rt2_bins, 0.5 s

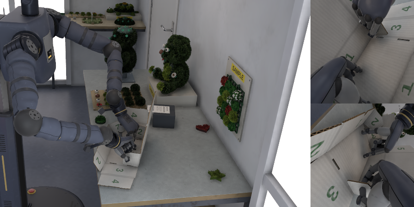R 498 -248 38, 57 -4 -82, 7 100 0, 0, tips 17 38 105, 20 52 105, 7 45 58, -10 43 56, -22 42 51. L 472 -91 16, -1 0 -100, -80 60 1, 53, tips 11 -1 125, 15 -93 127, 6 -45 63, -10 -43 56, -22 -42 51. Base. Camera 547 -1701 1038, 2 89 -45, 100 1 7

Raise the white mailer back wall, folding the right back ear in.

0 128 128 128 128 128 128 254 128 128 128 128 128 129 128 128 128 128 128 128 128 128 128 128 128 128 128 128 128 139 128 125 128 128 130 128 128 128 129 128 129 129 128 128 129 128 128 128
